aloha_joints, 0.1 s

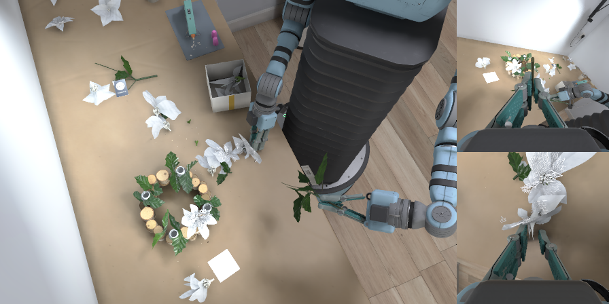R joints -9 -1 90 0 -58 40, 345 -202 26, 40 1 -92, -59 -76 -27, 21. L joints 54 5 36 71 -88 -60, 552 41 329, 10 -92 -38, -85 -27 45, 2. Torso joints 476. Camera 869 -63 1230, -35 -16 -92, -39 92 -1
[0.936, 0.082, 0.630, 1.234, -1.534, -1.051, 0.02, -0.158, -0.022, 1.576, -0.008, -1.007, 0.692, 0.17, 0.476]

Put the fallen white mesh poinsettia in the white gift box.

[0.937, 0.082, 0.627, 1.234, -1.534, -1.052, 0.00, -0.156, -0.022, 1.568, -0.008, -1.002, 0.692, 0.00, 0.476]
